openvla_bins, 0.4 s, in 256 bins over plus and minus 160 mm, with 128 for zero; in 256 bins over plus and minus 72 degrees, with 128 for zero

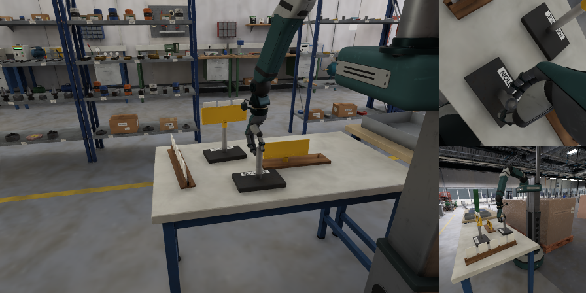R 149 13 1008, 27 94 -19, -34 28 90, 34, tips 16 22 124, 22 70 125, 4 72 125. Base. Camera 552, -1 -92 -39

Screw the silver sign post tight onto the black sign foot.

128 129 126 127 51 96 90 128 128 128 127 129 128 128 128 128 128 128 128
